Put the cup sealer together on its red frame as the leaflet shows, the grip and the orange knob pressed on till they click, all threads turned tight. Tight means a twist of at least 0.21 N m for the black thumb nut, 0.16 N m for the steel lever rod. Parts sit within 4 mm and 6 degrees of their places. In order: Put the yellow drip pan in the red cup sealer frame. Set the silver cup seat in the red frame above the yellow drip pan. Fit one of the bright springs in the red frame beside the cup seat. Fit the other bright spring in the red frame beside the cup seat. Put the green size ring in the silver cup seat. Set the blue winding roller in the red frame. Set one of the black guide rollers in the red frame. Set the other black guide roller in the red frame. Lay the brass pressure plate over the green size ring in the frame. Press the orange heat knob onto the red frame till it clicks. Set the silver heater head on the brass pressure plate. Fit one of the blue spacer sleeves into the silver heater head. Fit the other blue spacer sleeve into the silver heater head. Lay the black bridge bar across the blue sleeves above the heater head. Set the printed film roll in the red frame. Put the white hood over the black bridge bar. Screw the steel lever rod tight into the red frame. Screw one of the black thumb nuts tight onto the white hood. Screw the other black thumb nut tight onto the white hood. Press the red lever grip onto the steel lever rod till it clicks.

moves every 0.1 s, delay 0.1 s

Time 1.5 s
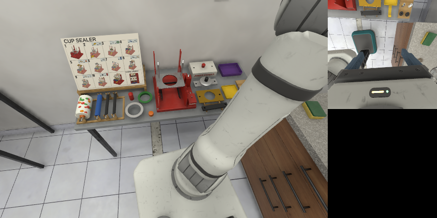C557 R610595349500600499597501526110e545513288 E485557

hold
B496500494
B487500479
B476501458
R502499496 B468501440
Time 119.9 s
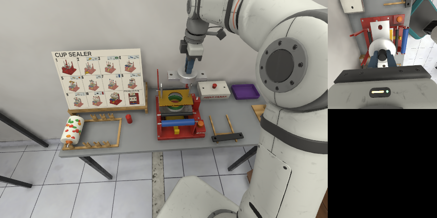C553 R524602374498600500508500400023e545524285 E536553

R478504495500500498500
R491502497
hold
hold
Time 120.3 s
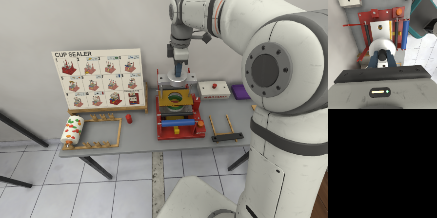C553 R516604372500600500507500400023e540525284 E536553

hold
hold
R501499500
R501502501500501500500
R501505501
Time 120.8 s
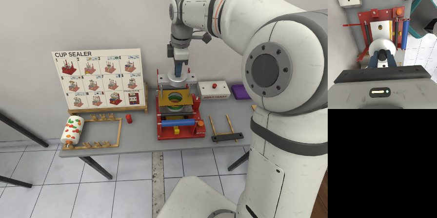C553 R516604372500600500507500400023e540525284 E536553

R500509500
R500515499
R500521499
R500527500
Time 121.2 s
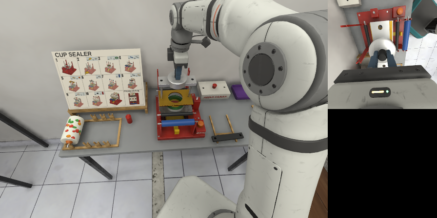C553 R516609372500600500506500400023e540526285 E536553

R500531500
R500533500
R500532499
R500525499
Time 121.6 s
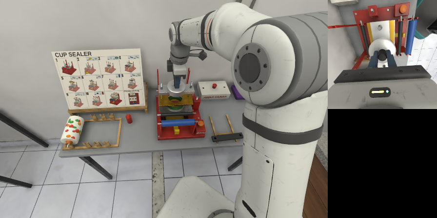C553 R516621372500600500506500400023e539528289 E536553

R500518500
R500511500
R500507499
R500503499
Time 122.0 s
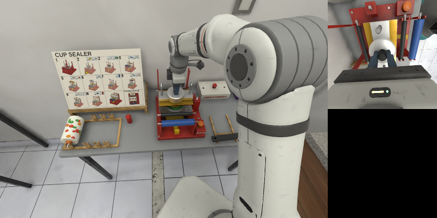C553 R516632372500600500506500400023e538530292 E536553

hold
hold
R500498500
hold
hold
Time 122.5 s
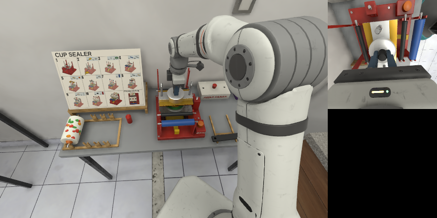C553 R516633372500600500506500400023e538530293 E536553

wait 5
R500497500500500500514
R500500500
hold
hold
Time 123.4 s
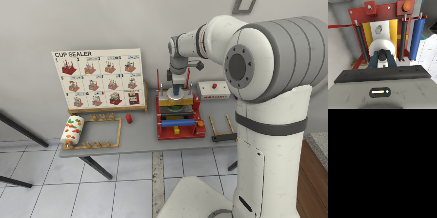C553 R516633372500600500506500400025e538531293 E536553

hold
hold
R500499499
R500493499
R501486500
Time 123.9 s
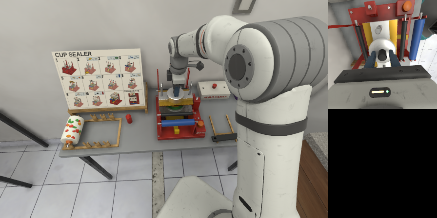C553 R516633372500600500506500400037e538530293 E536553

R504475500
R509468500501500500503
R520466500
R531470500501500501500
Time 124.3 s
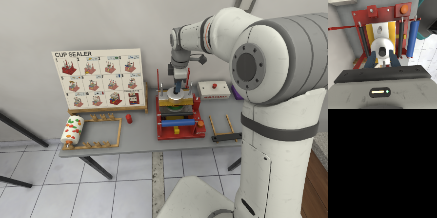C553 R518623372500600500506500400037e540528289 E536553

R538477501
R541485501
R544498501500500499500
R547511500
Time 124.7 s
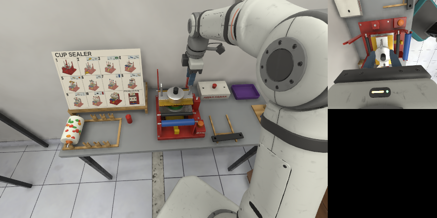C553 R532614373499600501506501400040e546525285 E536553

R550519499499500499500
R551522498
R552523498
R552524498
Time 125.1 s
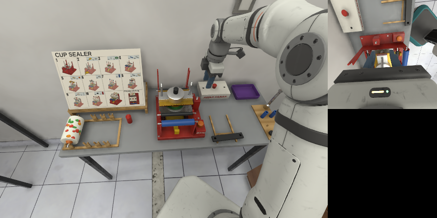C553 R553620373500600500506500400040e553525286 E536553

R552523498
R551523498
R552523498
R552523498500499499500
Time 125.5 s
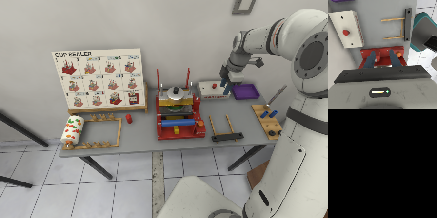C553 R574630372499600500506500400040e562528290 E536553

R552523498
R551523498
R551523498
R551523498
